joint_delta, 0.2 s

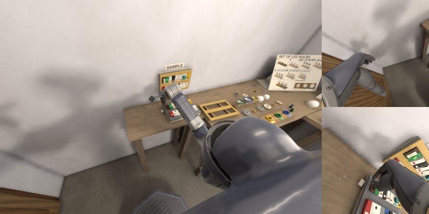R joints 57 41 -50 100 17 -85 16, 535 -368 86, 6 -12 -99, 96 -26 9, 0, tips 15 39 124, 16 55 126, 6 44 74, -10 40 66, -21 39 60. L joints 83 93 -46 114 92 -97 32, 390 322 314, 0 0 -100, -100 0 0, 96, tips 15 12 123, 21 -106 124, 4 -106 125, -13 -107 122, -28 -104 102. Torso joints 522. Base. Head -35 45. Camera 100 -46 586, 58 -40 -70, -57 -82 0

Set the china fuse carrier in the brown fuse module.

R478499486482459486529522t500482500i499518500m500500500r500500500l500500500 B500500500
